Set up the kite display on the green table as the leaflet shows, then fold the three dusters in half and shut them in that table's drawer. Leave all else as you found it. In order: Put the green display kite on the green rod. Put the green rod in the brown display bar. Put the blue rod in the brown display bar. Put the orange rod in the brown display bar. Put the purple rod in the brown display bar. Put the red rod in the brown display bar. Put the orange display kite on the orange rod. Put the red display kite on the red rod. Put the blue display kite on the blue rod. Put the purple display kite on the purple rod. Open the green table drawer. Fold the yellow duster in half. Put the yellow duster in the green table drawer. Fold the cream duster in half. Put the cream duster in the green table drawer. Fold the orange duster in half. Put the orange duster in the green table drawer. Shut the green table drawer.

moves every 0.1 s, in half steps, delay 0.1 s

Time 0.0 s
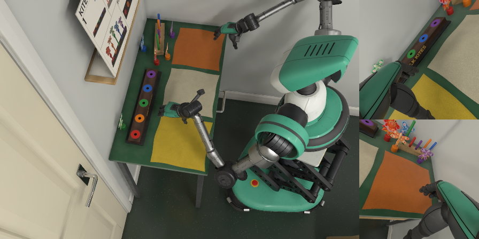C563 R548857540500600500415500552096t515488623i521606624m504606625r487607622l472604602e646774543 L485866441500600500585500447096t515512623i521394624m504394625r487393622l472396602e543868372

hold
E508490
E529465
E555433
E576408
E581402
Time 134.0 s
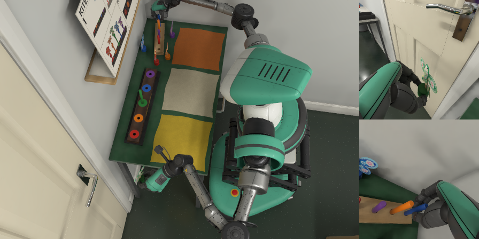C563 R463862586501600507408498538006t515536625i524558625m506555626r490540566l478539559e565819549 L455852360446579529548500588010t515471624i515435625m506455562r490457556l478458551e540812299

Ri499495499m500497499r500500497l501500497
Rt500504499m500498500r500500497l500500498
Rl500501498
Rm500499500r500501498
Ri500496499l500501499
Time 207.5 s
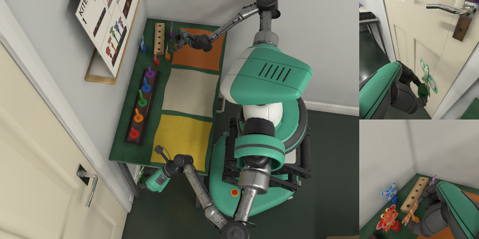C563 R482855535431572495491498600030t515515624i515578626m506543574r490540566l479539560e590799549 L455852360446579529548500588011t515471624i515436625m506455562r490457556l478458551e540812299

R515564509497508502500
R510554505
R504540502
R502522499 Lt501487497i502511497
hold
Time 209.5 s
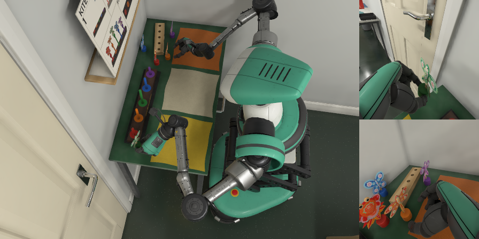C563 R485869536429571496495500600030t515515624i515578626m506543574r490540566l479539560e588803550 L450842396444579526543500590011t515471624i515435625m506455562r490457556l478458551e506815324

L504494568500496500500e460492569
L507498569501496502500e465480569
L507498569501494502500e469464568
L507496569e474454572
L510496569500496500500e478456572
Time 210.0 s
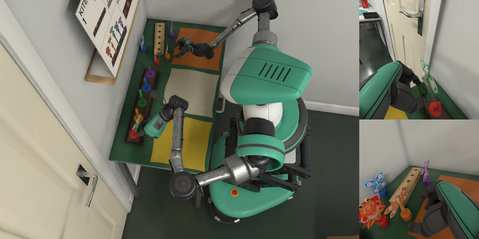C563 R485869536429571496495500600030t515515624i515578626m506543574r490540566l479539560e588803550 L450841412443578524539500592011t515471624i515435625m506455562r490457556l478458551e496811342

L510498569502496499500e484464573
L507496569502494499500e488468573
L509496567e493470577
R500500500 L509498567500496500500t502484495i502515495e497478575
L507496569500496500500t502486496i502513496e501484574
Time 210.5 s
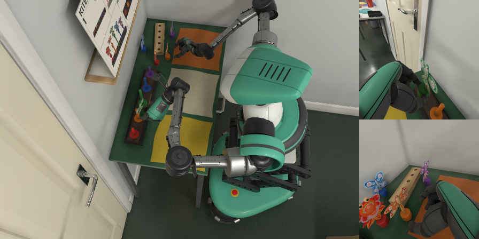C563 R485869536429571496495500600030t515515624i515578626m506543574r490540566l479539560e588804550 L452840431442578522534500594011t515471624i515435625m506455562r490457556l478458551e492801362

L507498569502496499500e505486577
L508496570502496499500t502483495i502516495e508490575
L508498570500496500500t503480493i503519493e511500575
L507496569501496502500t503477492i504522492e516500575
L509498565501496502500t503474490i504525490e519500568
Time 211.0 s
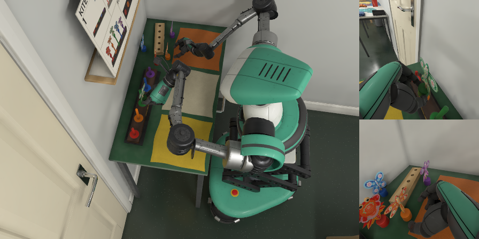C563 R485869536429571496495500600030t515515624i515578626m506543574r490540566l479539560e588804550 L454840451441579519530500595010t516470624i515436625m506455562r490457556l478458551e494798382

L509498553503496501500t503472489i505527489e517502555
L507498538t502473489i505526489e513502541
L503498520500498500500i503516493
Lt498510504i498490504m500501512r500503510l501503509
L500500500t499506504i499493504
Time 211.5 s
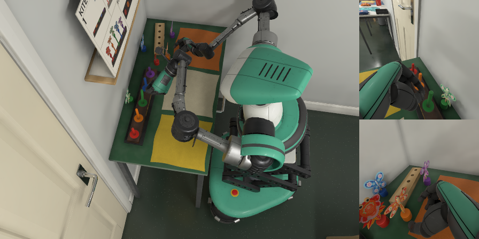C563 R485869536429571496495500600030t515515624i515578626m506543574r490540566l479539560e588804550 L455839461440578517527499596000t516458620i518448622m506455563r490457556l478458551e498798396

Lt499503503i498495503
Lt500498501i500500501r500500503
Lt500496500i500504500
Lt500496500i501504500
Li500504500
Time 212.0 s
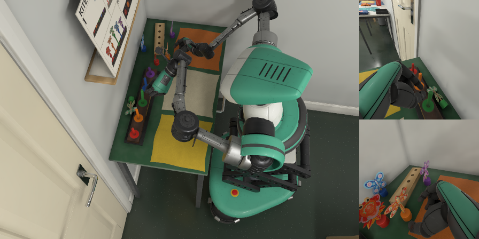C563 R485869536429571496495500600030t515515624i515578626m506543574r490540566l479539560e588803550 L455839461440578517527499596000t515460624i516444625m506456574r490460566l479461559e498798396

Lt500497500i500504500
Li500505500
Lt501487496i502513495m500500498r500500498l500500499
Lt502477490i504522489m500500497r500500497l500500497
Lt501486495i502513495m500500497r500500497l501500497
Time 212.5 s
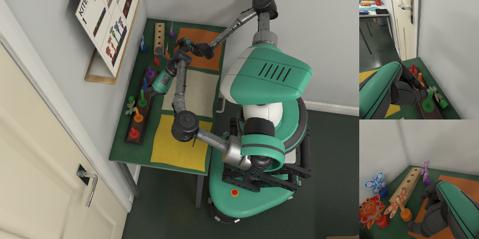C563 R485869536429571496495500600030t515515624i515578626m506543574r490540566l479539560e588803550 L455839461440578517527499596000t515458624i517448625m506456573r490460565l479461559e498798396

Lt501496499i501503499m500500497r500500497l501499497
Lt501497499i501503499m500500497r500500497l501499498
Li501503499m500500497r500500497l500500498
Lt501497498m500500497r500499498l500499498
Ll500500499
Lm500500499
Lm500500501l500500501
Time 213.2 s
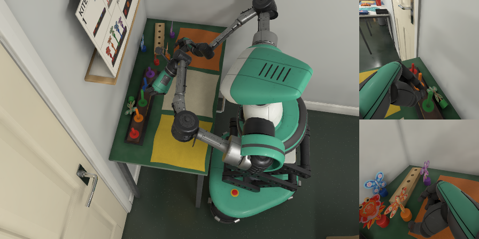C563 R485869536429571496495500600030t515515624i515578626m506543574r490540566l479539560e588803550 L455839461440578517527499596000t515458624i517447626m506456567r490459560l479460554e498798396

Lr500500501
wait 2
L503496489497504499500t500504501i500496501m500500501
L502494473496510498500t499523503i498477503m500500503r500500502l501501502
L501490452492516495500t500540501i498461501m500500506r500502503l500501504
L501486433489522493500t500539499i498463498r500502503l500501504
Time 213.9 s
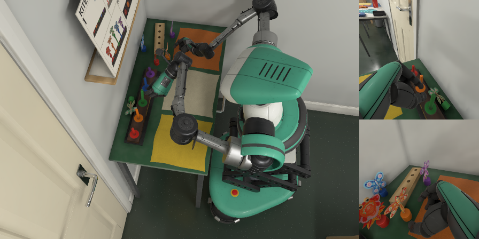C563 R485869536429571496495500600030t515515624i515578626m506543574r490540566l479539560e588803550 L456839458442579519531501595011t514471626i516433628m506456570r490459562l479460556e497798392

L502482423488526491500i500477497m500500502r500500502l500500502e485474406
L502482423488528491500i500491498m500500501r500500502l500500501e492470404
L502486426486528492500e502464407
L503492428486528492500r500500502e511458411
L501498429488528491500e514472409
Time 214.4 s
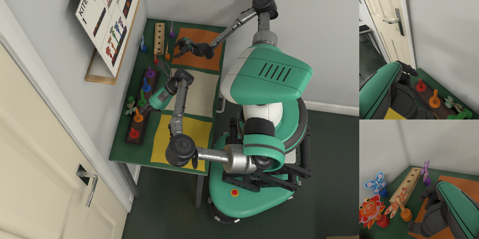C563 R485869536429571496495500600030t515515624i515578626m506543574r490540566l479539560e588803550 L457835438452585522554508584058t515503624i515403626m506456574r490461565l478461559e494791369

L502500431487528490500t500499501i500501500e515490411
L502502431485528491500e520496410
L502504431486530492500e526496409
L501502433486530492500
L501502433486530492500
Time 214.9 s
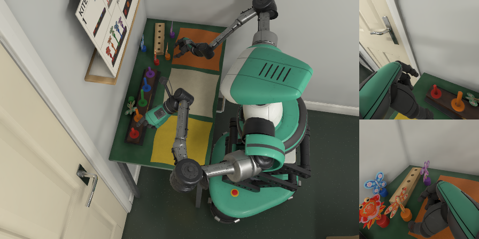C563 R485869536429571496495500600030t515515624i515578626m506543574r490540566l479539560e588803550 L458836420465591523575512564057t514502625i515404626m506456574r490460566l478461559e499787344

L501502433488530491500
L503504432487530490500
L503502432485530491500
L501502433486528492500
L503506432486528492500
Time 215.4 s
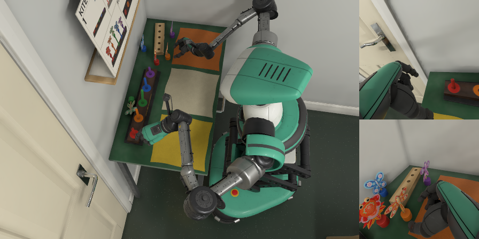C563 R485869536429571496495500600030t515515624i515578626m506543574r490540566l479539560e588803550 L459837402479596519591513539057t515502625i515404626m506456574r490460566l478461559e510791322

L509510434488530491500
L511514434488530491500
L513514433486530492500
L513514433485530491500
L513514433485530491500
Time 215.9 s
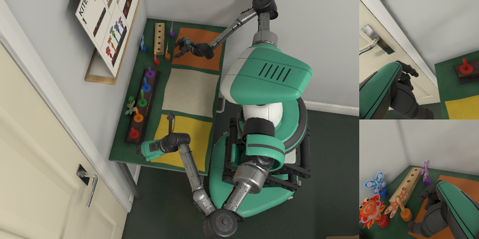C563 R485869536429571496495500600030t515515624i515578626m506543574r490540566l479539560e588803550 L462840384490599511599509512057t515502625i515404626m506456574r490460566l478461559e527798306

L511516434488530491500
L512516436488530491500
L510512444489526493500
L509508457490520495500
L506506475493512497500
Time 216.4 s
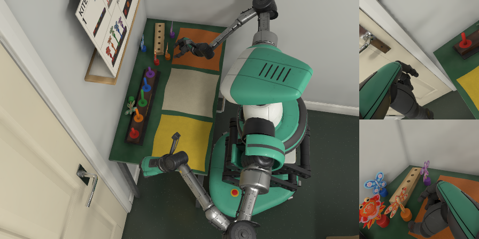C563 R485869536429571496495500600030t515515624i515578626m506543574r490540566l479539560e588803550 L465844368499600502599502486057t515502625i515404626m506456574r490460566l478461559e542806298

hold
hold
R500484500t500502500i500499500
R500466500t500505500i500495500
R498448497502498499500t500505500
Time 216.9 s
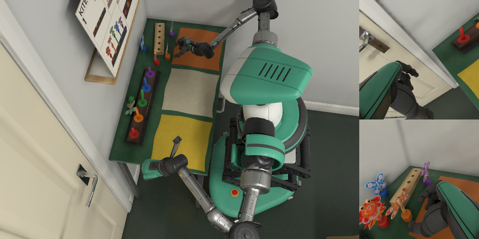C563 R485867536429571496495500600029t515516624i515577626m506543574r490540566l479539560e589803550 L466844366500600500598500482057t515502625i515404626m506456574r490460566l478461559e545807297

R494438494502492496500t500505500i500494500
R484440486506484491500t500504500i500494500
R477446479512476488500t500504500i500494500
R474456474512472485500t500504500i500494500
R474464474510472487500t500504500i500494500
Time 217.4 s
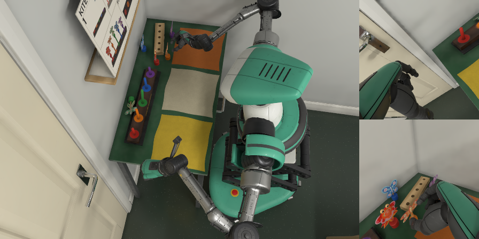C563 R482852533435576492482495598018t515523624i515568626m506543574r490540566l479539560e591799549 L466844366500600500598500482057t515502625i515404626m506456574r490460566l478461559e545807297

R478472471510472487500t500504500i500494500
R481480469512472485500t500505500i500494500
R483484468513472487500t500505500i500494500
R483484468512472488500t500505500i501494500
R483484468510472487500t500505500i501494500
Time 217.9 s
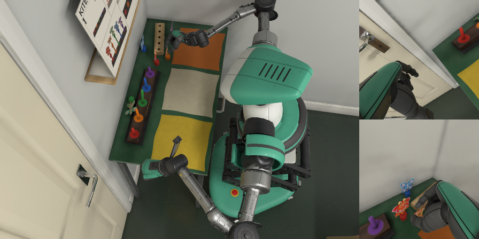C563 R477847524448585486457488589007t515530625i516560626m506543574r490540566l479539560e587802550 L466844366500600500598500482057t515502625i515404626m506456574r490460566l478461559e545807297

R485484467512472485500t500505500i501494500
R485484467512472485500t500505500i501494499
R482484467512472485500t500505500i500495499
R482484467512472485500t500505500
R482486467512472485500t500505500
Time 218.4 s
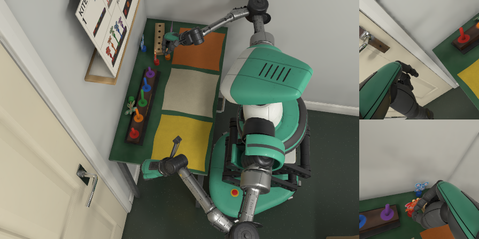C563 R473843516464592485434487574000t515537625i517551625m506543574r490540566l479539560e580810551 L466844366500600500598500482057t515502625i515404626m506456574r490460566l478461559e545807297

R484486466512472488500t500506500
R482486467512472488500t500504499i501496499m500500499r500500499
R473488460510472487500t500505498i501494498m500500497r500500497l500500498
R463490452510474487500t500505498
R455494446512476488500m500500497r500500497l501500497
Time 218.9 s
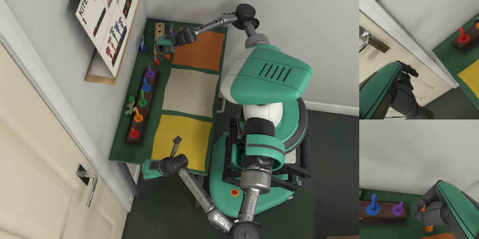C563 R467840506480597487416489553000t515540625i517551625m506543573r490540565l478539559e566820549 L466844366499600500598500482057t515502625i515404626m506456574r490460566l478461559e545807297

R451496443512476488500m500500497r500501498
R450496442512476488500r500501498l500501498
R450496442510476489500m500500498r500501498e419504456
R449496440510476489500i501496498l500500499
R450496442510478489500t501505498
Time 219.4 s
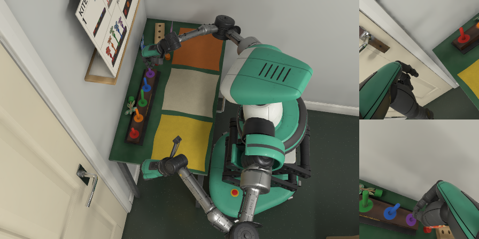C563 R455839491493600494405495532000t515540625i517551625m506543569r490541561l478540556e543827539 L466844366500600500598500482057t515502625i515404626m506456574r490460566l478461559e545806297

R450504446509480492500i501496499
R449514456507484493500
R449530470t500504499
R451542481500496500500
R459540490t500504499
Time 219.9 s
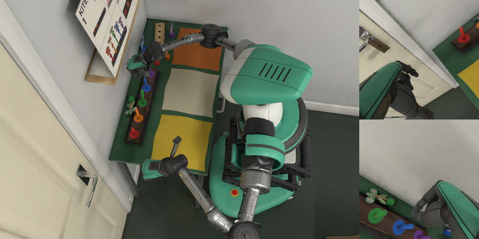C563 R443842480501600500402501519000t515540624i517551626m506543568r490541561l479540555e527826526 L466844366500600500598500482057t515502625i515404626m506456574r490460566l478461559e545806297

R471530494t500504498
R485516498i500497499
hold
hold
hold
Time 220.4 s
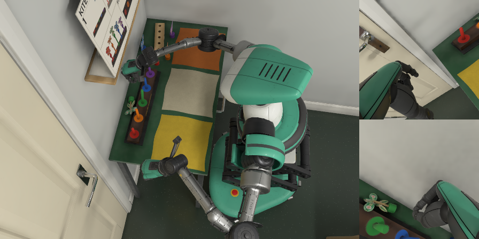C563 R436848479500600500402500518000t515539624i517550625m506543568r490541561l479540555e524828522 L466844366500600500598500482057t515502625i515404626m506456574r490460566l478461559e545806297

hold
R500500500i501498499
R500504500
R500508500
R500512500t500504499i500500499
R501512502
R501510502m500500501r500500501
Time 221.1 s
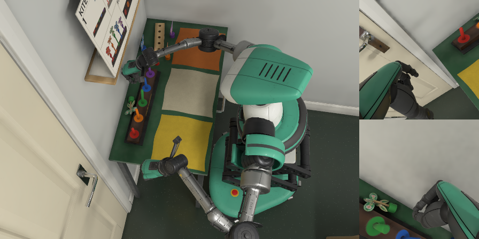C563 R436850479500600500402500518000t515538624i518549625m506543568r490541561l479540555e525829522 L466844366500600500598500482057t515502625i515404626m506456574r490460566l478461559e545806297

R500510500i500501500
R502510499t500504498l500500501
R502512499
R500512500
R500510500t500505499l501500500
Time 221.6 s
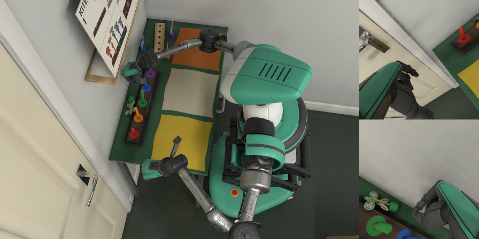C563 R436853479500600500402500518000t514538624i518549625m506543569r490541562l478540556e526831523 L466844366500600500598500482057t515502625i515404626m506456574r490460566l478461559e545806297

R500510500m500500499r500500499l501500499
R500510500
R500510500
R500510500t500504498
R500512500
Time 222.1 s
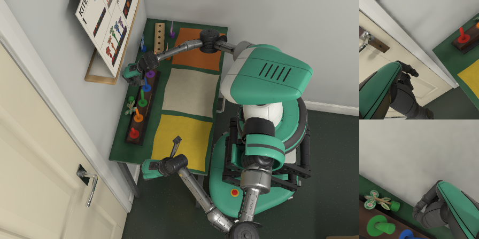C563 R436856479500600500402500518000t514538624i518549625m506543569r490541561l479540555e526832523 L466844366500600500598500482057t515502625i515404626m506456574r490460566l478461559e545806297

R501512502
R501510502e502498503
R502510499e500498504
R500510500501502502500
R500512500
